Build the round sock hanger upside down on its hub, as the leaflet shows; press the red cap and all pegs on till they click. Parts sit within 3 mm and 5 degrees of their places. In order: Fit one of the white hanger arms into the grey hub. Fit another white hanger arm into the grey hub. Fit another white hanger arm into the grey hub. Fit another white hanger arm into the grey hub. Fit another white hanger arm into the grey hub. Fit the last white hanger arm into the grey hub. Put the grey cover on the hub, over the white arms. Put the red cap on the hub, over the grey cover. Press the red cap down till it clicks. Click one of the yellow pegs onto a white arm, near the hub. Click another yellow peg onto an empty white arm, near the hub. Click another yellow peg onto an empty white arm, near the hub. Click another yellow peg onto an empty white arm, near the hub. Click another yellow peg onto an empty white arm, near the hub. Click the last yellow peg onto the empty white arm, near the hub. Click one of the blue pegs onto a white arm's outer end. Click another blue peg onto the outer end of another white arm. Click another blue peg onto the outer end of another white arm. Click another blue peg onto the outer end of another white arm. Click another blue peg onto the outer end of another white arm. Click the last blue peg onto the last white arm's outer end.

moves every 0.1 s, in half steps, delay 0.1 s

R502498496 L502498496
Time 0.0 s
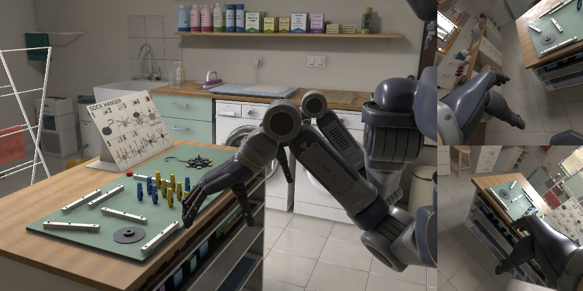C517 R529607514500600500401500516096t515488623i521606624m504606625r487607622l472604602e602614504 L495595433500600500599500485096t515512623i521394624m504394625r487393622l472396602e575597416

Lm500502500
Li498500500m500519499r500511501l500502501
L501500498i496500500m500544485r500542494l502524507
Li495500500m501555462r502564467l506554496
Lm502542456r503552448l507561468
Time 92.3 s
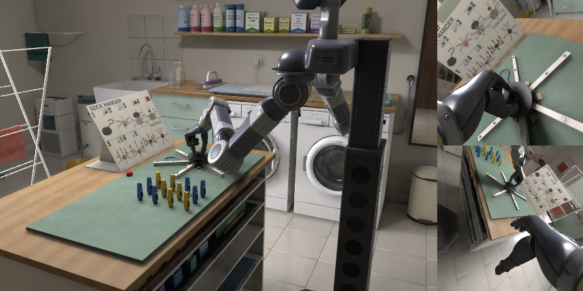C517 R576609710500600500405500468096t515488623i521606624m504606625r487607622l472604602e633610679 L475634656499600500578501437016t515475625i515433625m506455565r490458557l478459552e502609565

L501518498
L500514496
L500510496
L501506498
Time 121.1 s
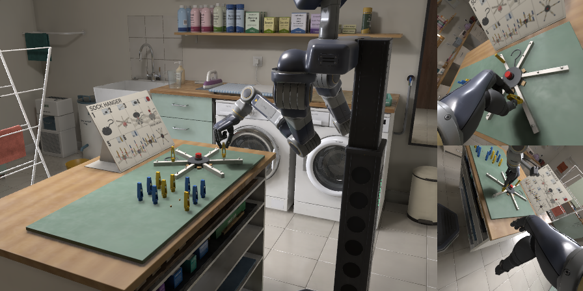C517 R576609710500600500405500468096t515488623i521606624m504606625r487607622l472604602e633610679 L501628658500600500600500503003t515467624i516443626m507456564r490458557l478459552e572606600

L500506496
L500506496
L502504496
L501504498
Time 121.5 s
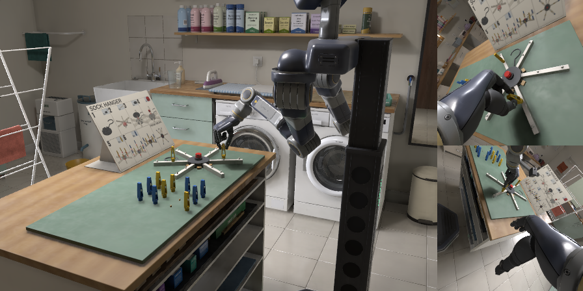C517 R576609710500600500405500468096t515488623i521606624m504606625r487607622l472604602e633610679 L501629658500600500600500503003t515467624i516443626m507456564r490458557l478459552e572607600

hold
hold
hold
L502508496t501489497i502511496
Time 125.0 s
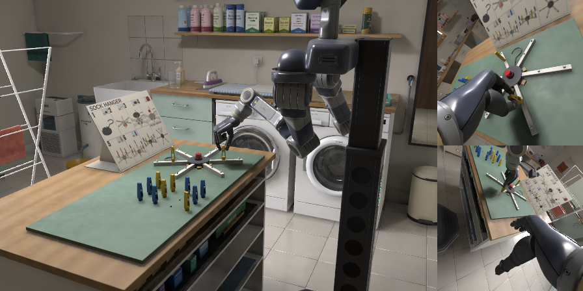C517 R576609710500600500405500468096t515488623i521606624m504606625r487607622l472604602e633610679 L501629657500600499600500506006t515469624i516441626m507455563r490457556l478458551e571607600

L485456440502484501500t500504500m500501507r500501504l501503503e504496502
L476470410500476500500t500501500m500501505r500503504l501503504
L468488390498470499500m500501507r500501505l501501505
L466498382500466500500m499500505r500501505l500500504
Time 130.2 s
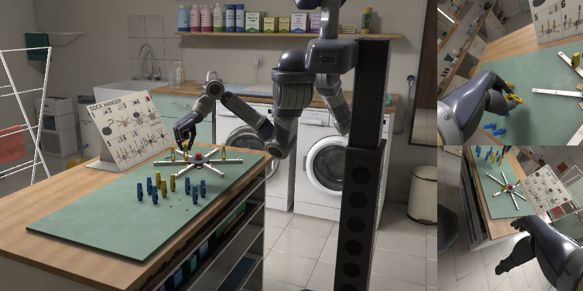C517 R576609710500600500405500468096t515488623i521606624m504606625r487607622l472604602e633610679 L465613612501600500599499513003t515466624i516442626m506455564r490458557l478459552e552608602

L492500616503554499500e491476525
L492498616503556499500e482474525
L491500615502556501500e476472523
L490500617502554501500
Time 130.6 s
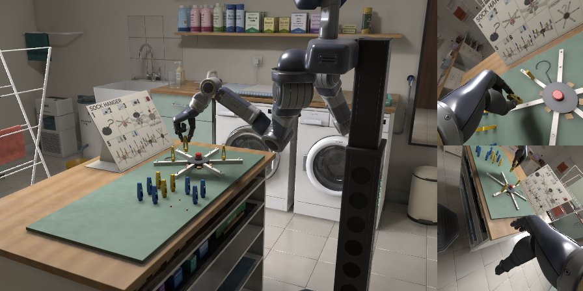C517 R576609710500600500405500468096t515488623i521606624m504606625r487607622l472604602e633610679 L464613639501600499596498471003t515466624i516442626m506455564r490458557l478459552e550603607

L490502617503554499500
L491510613503554499500
L492524609504552502500
L491540593504544502500
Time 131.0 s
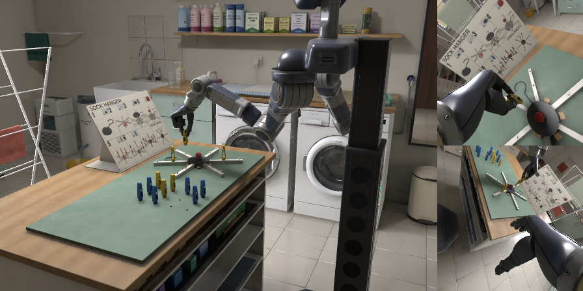C517 R576609710500600500405500468096t515488623i521606624m504606625r487607622l472604602e633610679 L462615665501600498576498435003t515466624i516442626m506455564r490458557l478459552e542596613

L494552567503532499500
L496548541503518499500e481492501
L499534515504508500500e495498502
L500518500e499504497
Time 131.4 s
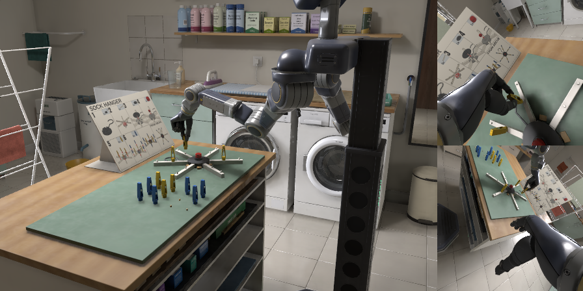C517 R576609710500600500405500468096t515488623i521606624m504606625r487607622l472604602e633610679 L460626679501600499560498420003t515466624i516442626m506455564r490458557l478459552e535592614

hold
L499500497
hold
hold
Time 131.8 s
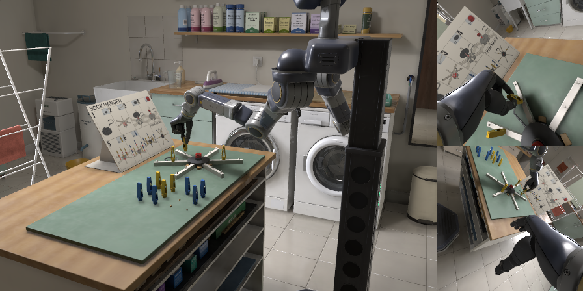C517 R576609710500600500405500468096t515488623i521606624m504606625r487607622l472604602e633610679 L460627679501600500560499420003t515466624i516442626m506455564r490458557l478459552e535593613

hold
L502498496
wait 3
L503500495504500502500
L504502493507498504500
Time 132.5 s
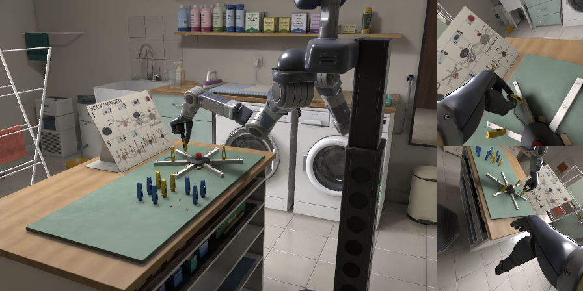C517 R576609710500600500405500468096t515488623i521606624m504606625r487607622l472604602e633610679 L460627679501600500560500420003t515466624i516442626m506455564r490458557l478459552e535593613

L503504495
L500504496
L499504497
L498506499
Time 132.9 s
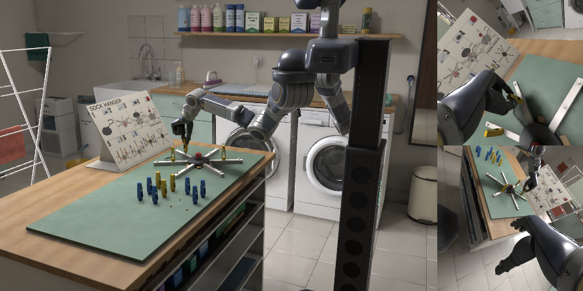C517 R576609710500600500405500468096t515488623i521606624m504606625r487607622l472604602e633610679 L461628678499600503560503420003t515466624i516442626m506455564r490458557l478459552e537595612

L499506497
L502504496
L502504496
hold
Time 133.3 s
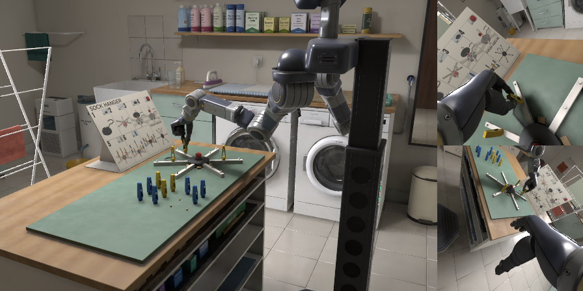C517 R576609710500600500405500468096t515488623i521606624m504606625r487607622l472604602e633610679 L461629679499600503561503420003t515466624i516442626m506455564r490458557l478459552e537595612

hold
L502510496t502489497i502511496
L502518496t502487496i502513495
L502524496r500499499
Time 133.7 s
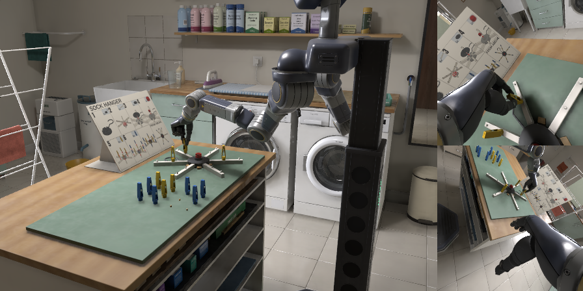C517 R576609710500600500405500468096t515488623i521606624m504606625r487607622l472604602e633610679 L460629679499600503561503421003t515466624i516443626m506455564r490458557l478459552e537595612

L503528495m500500499l500499499
L503526495
hold
L502510496
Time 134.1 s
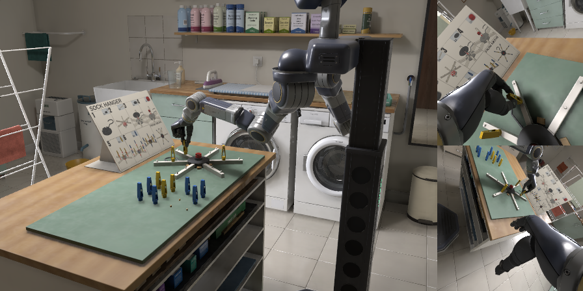C517 R576609709500600500405499468096t515488623i521606624m504606625r487607622l472604602e633610679 L460631679499600504561504421002t515466624i516442626m506455563r490457556l478458551e537596611

L502504496
L502502496
hold
hold
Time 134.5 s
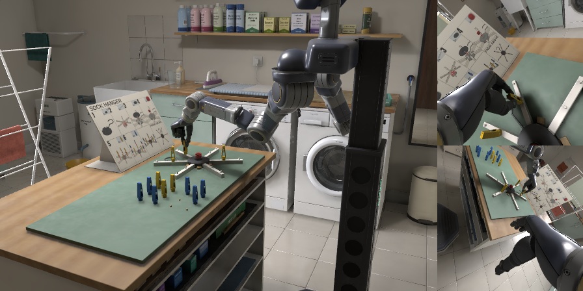C517 R576609710500600500405500468096t515488623i521606624m504606625r487607622l472604602e633610679 L460631679499600503561503420002t515466624i516443626m506455563r490457556l478458551e537596612

L503506495t501491497i502510496
Lt500497499i500503499
Lt500501500i500499500
L502502496t500501500
L502490496t500502500i500498500
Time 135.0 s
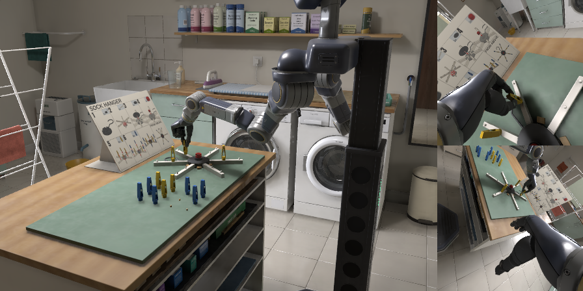C517 R576609710500600500405500468096t515488623i521606624m504606625r487607622l472604602e633610679 L461631679499600503561503420004t515467624i516442626m506455563r490457556l478458551e537596611

L500476496499502502500t500503500i499497500
L497454485499506502500t500507500i499492500m500500502r500501502l500501501
L494442465500512500500t500504500i499494500m500499504r500500504l501503503
L487454439500522500500m500500505r500501504l500501504e486494501
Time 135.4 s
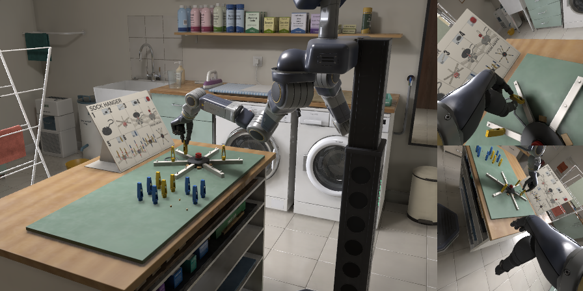C517 R576609710500600500405500468096t515488623i521606624m504606625r487607622l472604602e633610679 L460624676499600502558503418012t515472624i515436626m506455564r490457557l478459551e536595612

L482474415498530499500m500502508r500503504l500501503
L478488397499538497500m500502506r500503504l500499504
L475496385499542497500r500501504l501501504
L475500382498544499500m500500502r500499503l501501504
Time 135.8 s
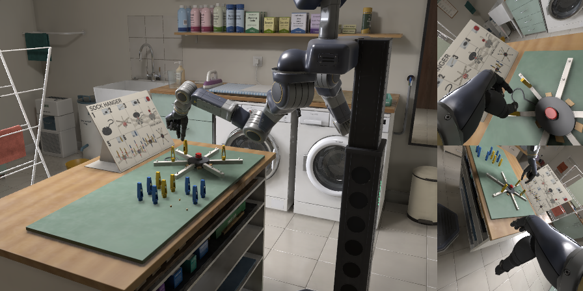C517 R576609710500600500405500468096t515488623i521606624m504606625r487607622l472604602e633610679 L457619661500600502540502408013t515473624i515433626m506457571r490460562l478460555e531596610

L475500382498544499500m500500502r500500502e442500473
L475500382498544499500r500500502e436494470
L475500382498544499500e431492463
L475500382498544499500e429490455
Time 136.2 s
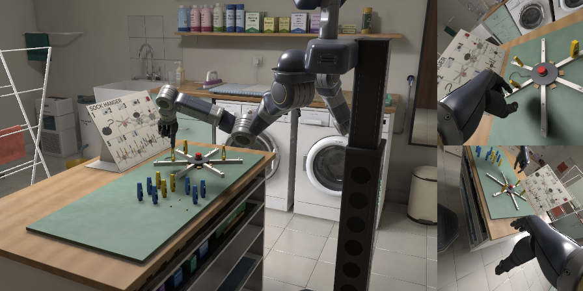C517 R576609710500600500405500468096t515488623i521606624m504606625r487607622l472604602e633610679 L451619635500600501508501400013t515473624i515433626m506457574r490460565l479461559e519597604

L473498386500540500500e431482459
L472496412499526502500e454446505
L490500451498516499500e480410550
L505504478499514497500e491430538
